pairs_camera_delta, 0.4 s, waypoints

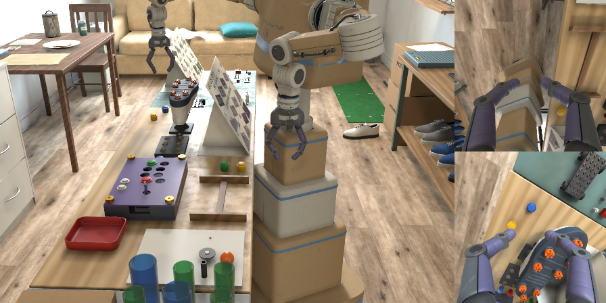R -283 -354 2051, 3 91 42, 92 -18 34, 46, tips 0 -31 146, 0 31 146. L 166 10 1346, 2 91 42, -100 2 0, 32, tips 0 24 146, 0 -24 147. Base. Camera 749, -2 -90 -43

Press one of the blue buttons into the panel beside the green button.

R: position x=+2 y=+114 z=+58 rotation rx=+0.2 ry=-1.2 rz=-0.4 grip=+1 thumb thumb_x=+0 thumb_y=+0 thumb_z=+0 index index_x=+0 index_y=+0 index_z=+0 | L: position x=+0 y=+0 z=+0 grip=+1 index index_x=+0 index_y=+0 index_z=+0 | base forward=+0 left=+0 turn_left=+0.0
